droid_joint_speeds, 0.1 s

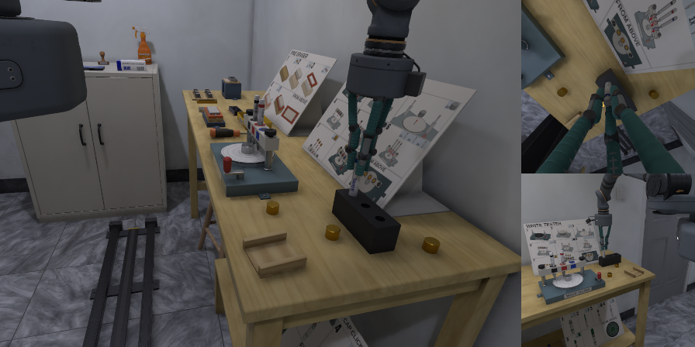R joints -19 62 62 72 -14 54 63, 544 -264 118, 0 1 -100, 86 -51 -1, 15. Torso joints 888. Base. Camera -30 -422 348, 76 50 -42, 58 -82 6

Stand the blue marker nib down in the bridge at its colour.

[0.01, -0.01, -0.10, 0.03, -0.03, 0.08, -0.02, 0.91, 0.001, 0.000, 0.000, 0.00]
